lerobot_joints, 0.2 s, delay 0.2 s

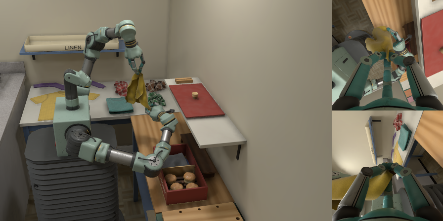R joints 74 23 -62 95 -61 57 -38, 447 115 237, -28 95 -13, -45 -25 -86, 0, tips 0 -7 148, 5 2 148, -6 6 149. L joints 163 13 -115 73 -84 131 13, 375 83 485, 24 7 -97, 96 15 25, 2, tips 0 7 147, 8 -6 148, -7 -6 149. Torso joints 209. Base. Camera 127 -1540 1156, 22 85 -49, 97 -22 4
{"right_j1.pos": 74.0, "right_j2.pos": 23.1, "right_j3.pos": -62.4, "right_j4.pos": 95.4, "right_j5.pos": -60.7, "right_j6.pos": 57.5, "right_j7.pos": -38.3, "right_grip.pos": 0, "right_thumb_x.pos": 0.0, "right_thumb_y.pos": -6.6, "right_thumb_z.pos": 147.6, "right_index_x.pos": 4.8, "right_index_y.pos": 2.3, "right_index_z.pos": 148.1, "right_middle_x.pos": -5.8, "right_middle_y.pos": 6.4, "right_middle_z.pos": 148.8, "left_j1.pos": 162.6, "left_j2.pos": 12.6, "left_j3.pos": -115.3, "left_j4.pos": 72.7, "left_j5.pos": -84.3, "left_j6.pos": 131.3, "left_j7.pos": 12.9, "left_grip.pos": 1, "left_thumb_x.pos": 0.0, "left_thumb_y.pos": 7.3, "left_thumb_z.pos": 147.1, "left_index_x.pos": 8.3, "left_index_y.pos": -6.0, "left_index_z.pos": 148.3, "left_middle_x.pos": -7.5, "left_middle_y.pos": -5.7, "left_middle_z.pos": 148.6, "t1.pos": 209.1, "forward.pos": 0.0, "left.pos": 0.0, "turn_left.pos": 0.0}

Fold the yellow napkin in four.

{"right_j1.pos": 74.2, "right_j2.pos": 23.3, "right_j3.pos": -62.5, "right_j4.pos": 95.9, "right_j5.pos": -60.8, "right_j6.pos": 57.1, "right_j7.pos": -37.6, "right_grip.pos": 24, "right_thumb_x.pos": 0.0, "right_thumb_y.pos": 17.8, "right_thumb_z.pos": 131.6, "right_index_x.pos": -25.4, "right_index_y.pos": -14.6, "right_index_z.pos": 122.5, "right_middle_x.pos": 24.2, "right_middle_y.pos": -13.7, "right_middle_z.pos": 122.5, "left_j1.pos": 162.7, "left_j2.pos": 12.8, "left_j3.pos": -115.4, "left_j4.pos": 72.9, "left_j5.pos": -84.4, "left_j6.pos": 131.3, "left_j7.pos": 12.9, "left_grip.pos": 13, "left_thumb_x.pos": 0.0, "left_thumb_y.pos": -12.3, "left_thumb_z.pos": 135.7, "left_index_x.pos": -17.2, "left_index_y.pos": 9.8, "left_index_z.pos": 129.6, "left_middle_x.pos": 17.9, "left_middle_y.pos": 10.1, "left_middle_z.pos": 128.8, "t1.pos": 209.1, "forward.pos": 0.0, "left.pos": -0.1, "turn_left.pos": 0.0}
